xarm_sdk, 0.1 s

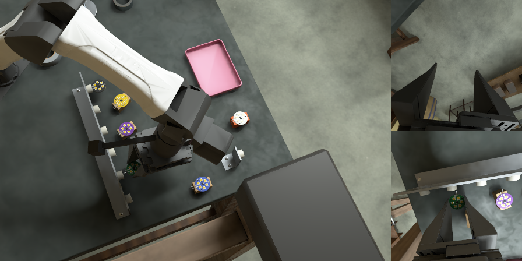R 422 -353 834, -17 -21 -96, -78 63 0, 29. L 399 291 913, -5 -2 -100, -7 100 -1, 75. Camera 599 -540 1717, -11 34 -94, 88 47 6
right.set_servo_cartesian([422.0, -353.1, 834.1, 180.0, -15.9, -128.7])
right.set_gripper_position(326)
left.set_servo_cartesian([399.0, 290.8, 913.4, -179.2, -3.0, -176.2])
left.set_gripper_position(850)

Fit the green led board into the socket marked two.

right.set_servo_cartesian([422.6, -354.6, 834.1, 180.0, -15.9, -128.7])
right.set_gripper_position(212)
left.set_servo_cartesian([399.0, 290.7, 913.4, -179.2, -3.0, -176.2])
